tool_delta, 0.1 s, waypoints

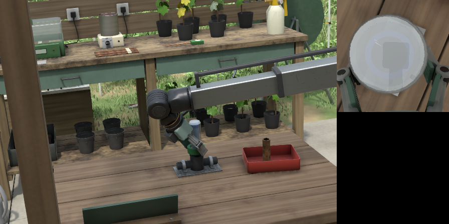R 40 692 1706, 47 81 35, 59 0 -81, 72. Base. Camera 770, -2 31 95, 100 7 0

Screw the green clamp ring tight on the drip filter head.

R500501500540500445500 B500500500
